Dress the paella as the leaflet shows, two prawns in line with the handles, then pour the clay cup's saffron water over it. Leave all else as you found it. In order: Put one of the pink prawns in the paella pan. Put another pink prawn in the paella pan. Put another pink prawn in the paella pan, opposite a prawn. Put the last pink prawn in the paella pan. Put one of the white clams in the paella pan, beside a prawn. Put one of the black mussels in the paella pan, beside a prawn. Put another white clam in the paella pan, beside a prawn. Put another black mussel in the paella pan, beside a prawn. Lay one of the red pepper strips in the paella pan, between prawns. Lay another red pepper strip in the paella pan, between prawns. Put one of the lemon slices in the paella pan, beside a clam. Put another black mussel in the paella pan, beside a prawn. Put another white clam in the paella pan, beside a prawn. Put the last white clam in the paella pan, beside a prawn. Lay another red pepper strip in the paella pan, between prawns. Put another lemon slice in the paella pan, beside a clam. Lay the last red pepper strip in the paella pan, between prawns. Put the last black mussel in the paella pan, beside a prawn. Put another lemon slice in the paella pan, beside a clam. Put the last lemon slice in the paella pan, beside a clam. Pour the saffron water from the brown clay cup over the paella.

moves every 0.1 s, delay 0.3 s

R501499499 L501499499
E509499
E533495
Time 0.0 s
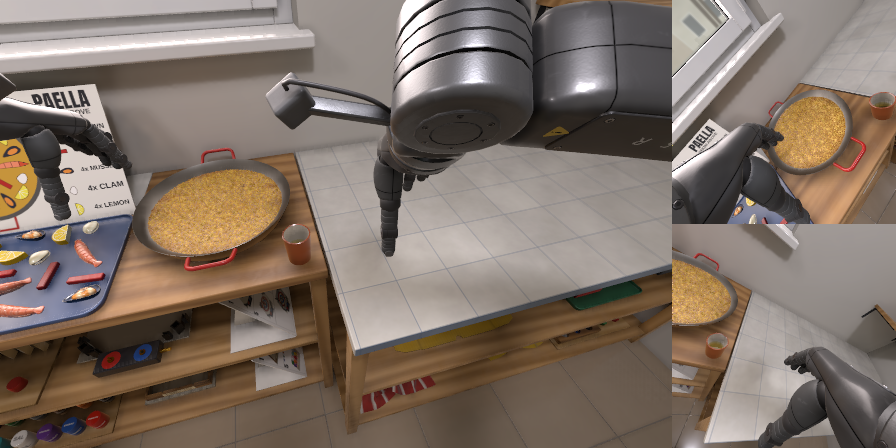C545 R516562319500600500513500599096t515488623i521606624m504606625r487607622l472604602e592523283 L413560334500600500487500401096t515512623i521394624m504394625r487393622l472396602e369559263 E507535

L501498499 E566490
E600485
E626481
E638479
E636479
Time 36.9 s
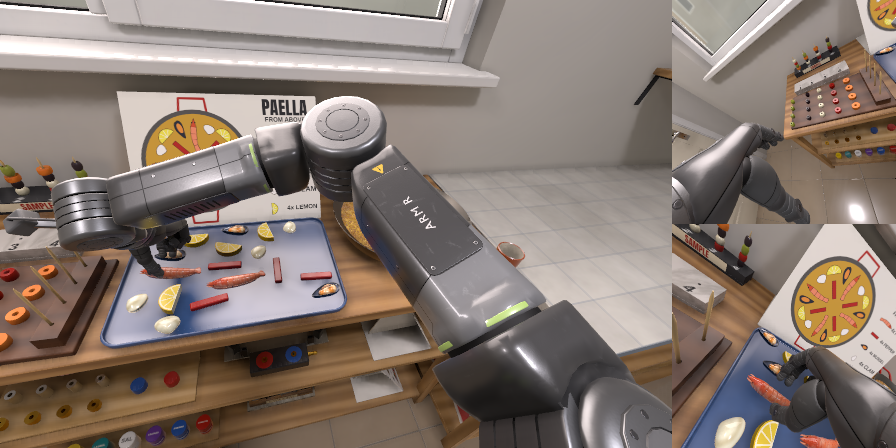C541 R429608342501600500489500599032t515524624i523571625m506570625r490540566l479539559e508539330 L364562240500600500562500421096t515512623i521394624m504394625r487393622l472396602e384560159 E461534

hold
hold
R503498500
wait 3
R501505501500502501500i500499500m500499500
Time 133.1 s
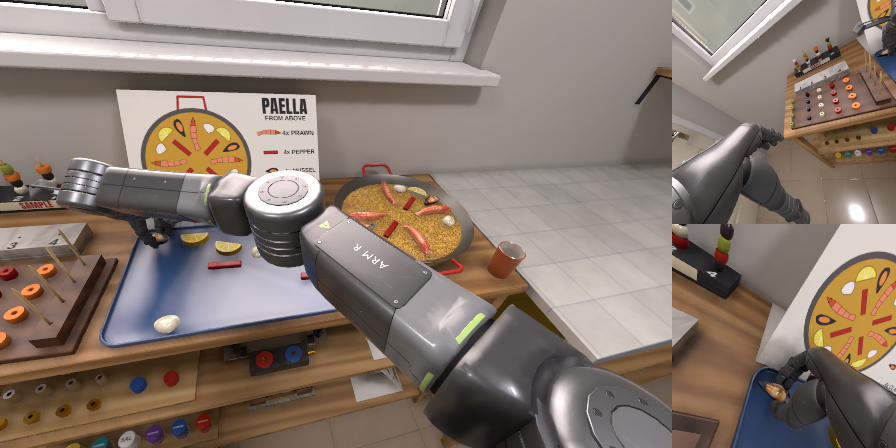C541 R415616365501600500502500600023t515526624i524565626m506564625r490540566l479539560e492559320 L364561240500600500562500421096t515512623i521394624m504394625r487393622l472396602e384560159 E461534

Rt501516496i499493498m500498498r500500497l501500497
Rt501513497i499493498m500495498r500500497
Rm500494498r500500497l501501497
Rr500500497
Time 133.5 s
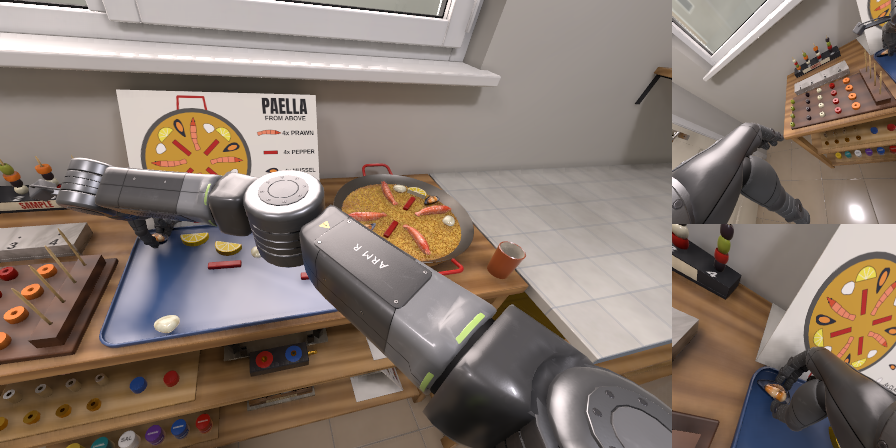C541 R415616365501600500502500600021t515528624i524564625m506563625r490540564l479539558e492559320 L364561240500600500562500421096t515512623i521394624m504394625r487393622l472396602e384560159 E461534

Rr500500497l500500498
Rr500501497l500500498
hold
Rr500501497l500501498
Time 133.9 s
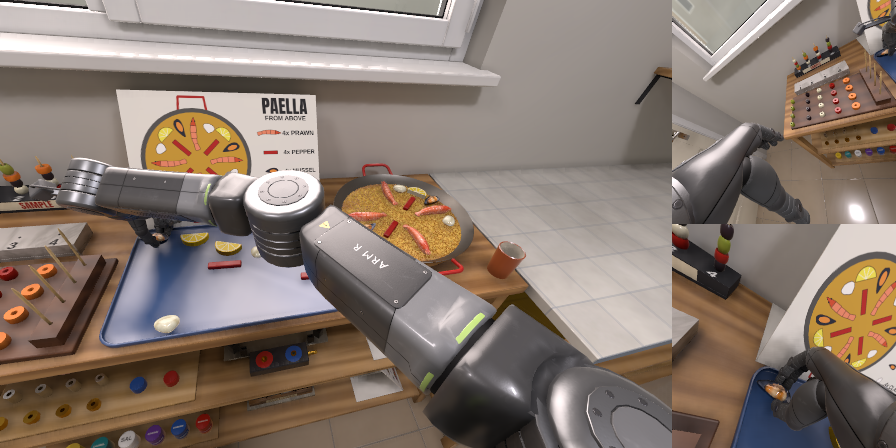C541 R415616365501600500502500600020t515528624i524564625m506563625r490540561l479540555e492559320 L364561240500600500562500421096t515512623i521394624m504394625r487393622l472396602e384560159 E461534

hold
hold
R501490500r500501499l500501499
R502480500
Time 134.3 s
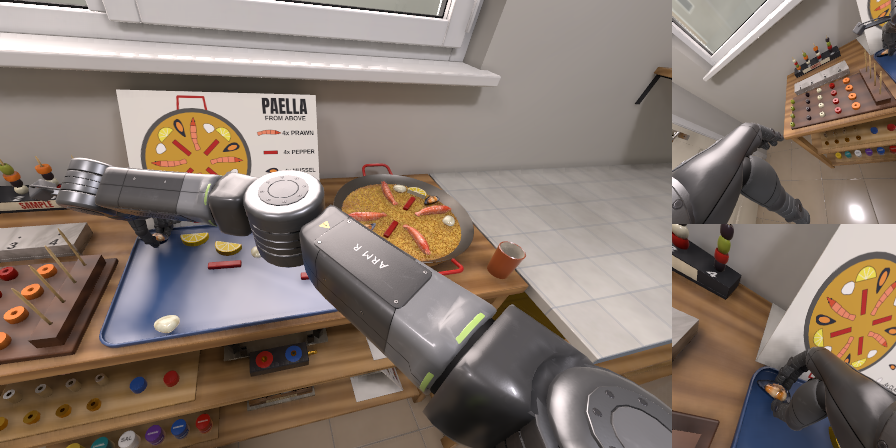C541 R415616365501600500502500600020t515528624i524564625m506563625r490541557l478541552e492559320 L364561240500600500562500421096t515512623i521394624m504394625r487393622l472396602e384560159 E461534

R507467500500501501500
R515462501500502500500r500501499
R530463503500504500500e526477520
R544471505500507500500e538480526
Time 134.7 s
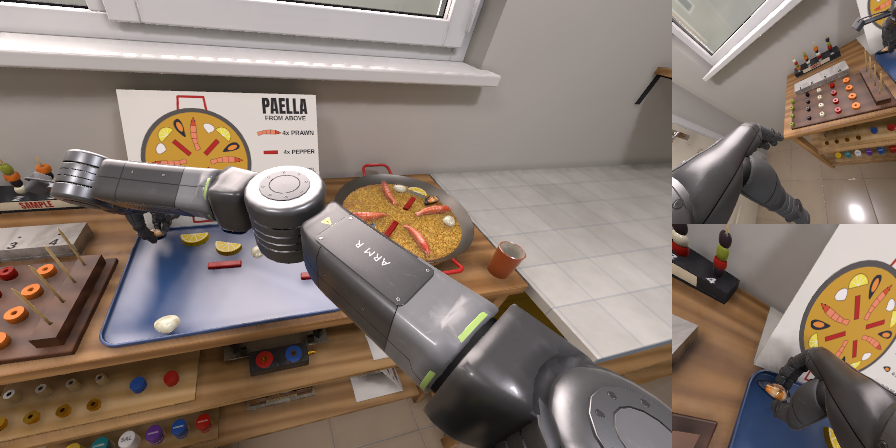C541 R416610365500600500502500600020t515528624i524564625m506563625r490542557l478542551e493556321 L364561240500600500562500421096t515512623i521394624m504394625r487393622l472396602e384560159 E461534

R561484507499510500500e552486531
R571494508499512500500e559494530
R578499508499513500500e564496527
R580500507499513500500
